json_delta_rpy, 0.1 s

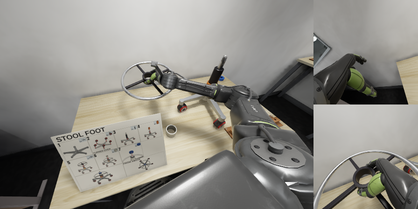R 630 -225 251, 61 51 -60, 70 -70 13, 68, tips 14 8 125, 22 92 127, 5 90 125, -10 42 56, -22 42 51. L 479 357 462, 41 8 -91, -89 -18 -42, 96, tips 15 8 124, 24 -102 125, 7 -102 125, -10 -40 66, -22 -39 60. Base. Head -25 48. Camera 95 -33 631, 61 -28 -74, -42 -91 0

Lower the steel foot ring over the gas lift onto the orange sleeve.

{"right": {"position": {"x": -3.5, "y": -16.2, "z": 16.7}, "rotation": {"roll": 0.0, "pitch": -0.7, "yaw": -1.8}, "grip": 0.55}, "left": {"grip": 0.99}}
